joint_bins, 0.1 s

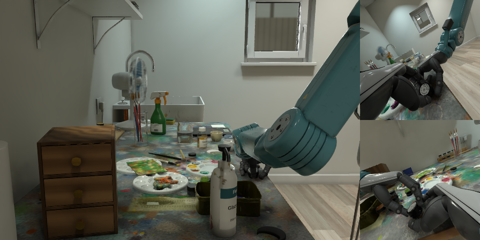R joints 57 17 -108 62 -132 -20 -94, 447 70 772, -27 85 -45, 95 30 0, 28, tips 15 17 124, 15 76 125, 7 44 74. L joints 21 35 -46 97 54 -27 -5, 447 82 788, 9 -39 -92, -75 58 -32, 26, tips 18 -24 124, 27 -67 125, 8 -63 124. Torso joints 332. Camera -105 931 1122, 71 -69 -17, -70 -72 0

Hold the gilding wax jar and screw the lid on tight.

128 129 128 130 128 128 127 60 128 130 128 128 126 128 128 128 128 128 128 128 127 128 129 127 31 128 128 128 128 128 128 128 128 128 128
